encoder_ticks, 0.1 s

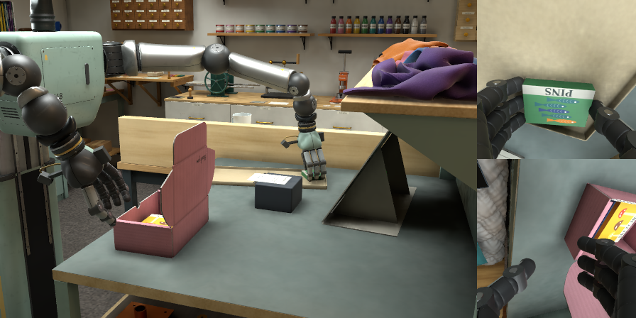R joints 120 77 -120 121 -58 11 22, 494 -293 994, 26 40 -88, -45 86 25, 47, tips 0 -33 145, 23 32 147, 0 32 146, -23 31 147. L joints 94 37 -127 39 -61 24 46, 679 518 874, 12 6 -99, -58 81 -2, 69, tips 0 45 145, 23 -43 146, 0 -42 146, -23 -43 146. Torso joints 734. Base. Camera 1117 -1032 1352, -40 88 -26, 91 42 0
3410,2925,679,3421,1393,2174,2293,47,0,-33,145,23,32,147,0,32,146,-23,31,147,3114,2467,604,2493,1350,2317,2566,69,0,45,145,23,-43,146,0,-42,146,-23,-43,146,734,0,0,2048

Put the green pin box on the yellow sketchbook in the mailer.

3410,2924,679,3421,1393,2174,2294,48,0,-33,145,23,32,146,0,32,146,-23,31,147,3113,2466,603,2494,1350,2313,2566,54,0,25,142,23,-32,146,0,-28,145,-23,-29,145,734,0,0,2048
